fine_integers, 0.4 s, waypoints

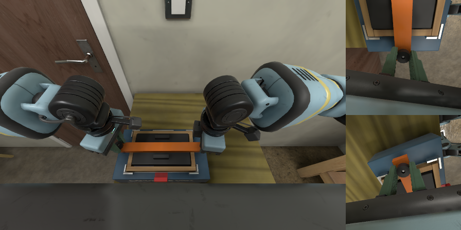R 341 -98 128, 0 0 -100, -99 12 0, 24. L 340 170 128, 0 0 -100, -97 24 0, 23. Base. Head 0 54. Camera 181 0 514, 58 0 -81, 0 -100 0
34073,-9765,12767,-20821,23472,-1,2369,33966,17041,12792,19378,-24690,6,2338,0,0,0,5,9499

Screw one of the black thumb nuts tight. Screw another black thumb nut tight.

34092,-9761,12760,-9164,30013,-25,0,34127,17253,12789,7323,-30597,55,24,-2,-2,-1,-1,9498
